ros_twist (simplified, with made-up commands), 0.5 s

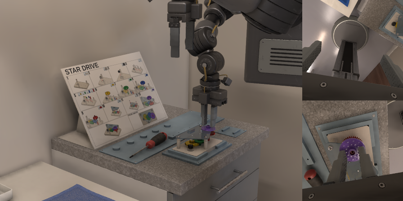R 324 -298 82, 0 0 -100, -96 29 0, 23. L 315 38 394, 0 0 -100, 0 -100 0, 110. Camera -27 1119 593, 35 -89 -29, -93 -37 0

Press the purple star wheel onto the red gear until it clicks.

right_twist: {linear: {x: -0.001, y: 0.000, z: 0.135}, angular: {x: 0.00, y: 0.01, z: 0.00}}
right_gripper: {position: 0.062}
left_twist: {linear: {x: 0.000, y: 0.000, z: 0.000}, angular: {x: 0.00, y: 0.00, z: 0.00}}
left_gripper: {position: 0.110}
